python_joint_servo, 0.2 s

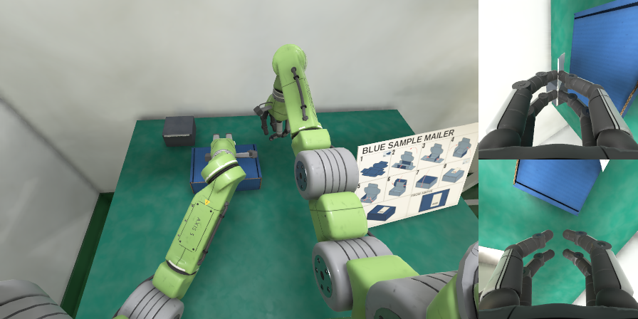R joints -4 31 59 18 56 -139 31, 632 -151 167, -2 5 -100, 89 45 0, 14, tips 19 -15 147, 18 15 147, -18 15 147, -18 -14 146. L joints -33 -23 57 87 -4 -87 55, 573 21 181, 82 3 -57, -57 -1 -82, 0, tips 18 5 146, 18 -6 146, -18 -6 146, -18 5 145. Torso joints 684. Base. Camera 108 -4 722, 60 -3 -80, -5 -100 0
right.servo_j([-0.062, 0.535, 1.034, 0.310, 0.981, -2.427, 0.544])
right.gripper.move(0.014)
right.move_thumb(0.019, -0.015, 0.147)
right.move_index(0.018, 0.015, 0.147)
right.move_middle(-0.018, 0.015, 0.147)
right.move_ring(-0.018, -0.014, 0.146)
left.servo_j([-0.571, -0.400, 0.997, 1.523, -0.061, -1.527, 0.968])
left.gripper.move(0.000)
left.move_thumb(0.018, 0.005, 0.146)
left.move_index(0.018, -0.006, 0.146)
left.move_middle(-0.018, -0.006, 0.146)
left.move_ring(-0.018, 0.005, 0.145)
torso.move(0.684)
base.move(0.000, 0.000, 0.000)

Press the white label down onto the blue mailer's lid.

right.servo_j([-0.062, 0.534, 1.036, 0.311, 0.981, -2.426, 0.544])
right.move_index(0.018, 0.014, 0.147)
right.move_middle(-0.018, 0.015, 0.146)
right.move_ring(-0.018, -0.015, 0.146)
left.servo_j([-0.638, -0.400, 0.982, 1.510, -0.106, -1.536, 1.037])
left.move_thumb(0.018, -0.003, 0.141)
left.move_index(0.018, 0.010, 0.138)
left.move_middle(-0.018, 0.010, 0.138)
left.move_ring(-0.018, -0.008, 0.138)
